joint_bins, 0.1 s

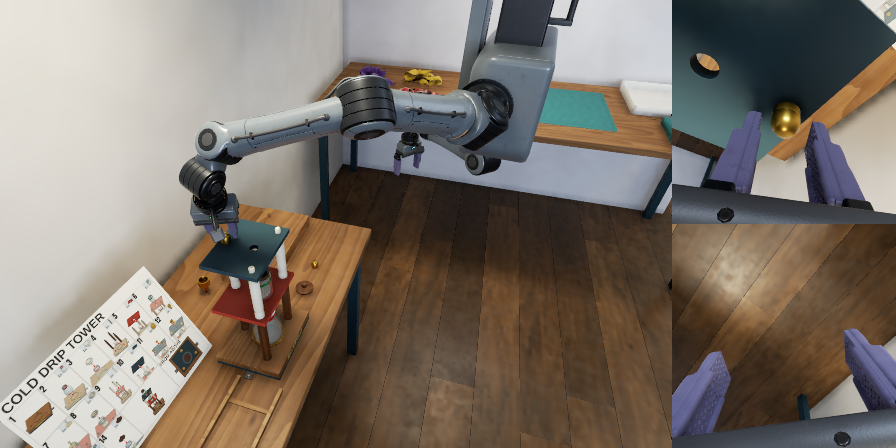R joints -6 -11 38 107 -38 -97 34, 329 -379 791, 0 0 -100, 58 82 0, 94. L joints -49 126 17 64 -47 53 45, 535 574 1106, 16 -32 -94, 88 48 -1, 38. Torso joints 487. Base. Camera -25 1207 1763, 31 -72 -62, -92 -39 -1

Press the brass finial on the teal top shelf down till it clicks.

128 128 128 128 128 128 128 255 132 129 129 132 122 120 138 103 128 128 128 128
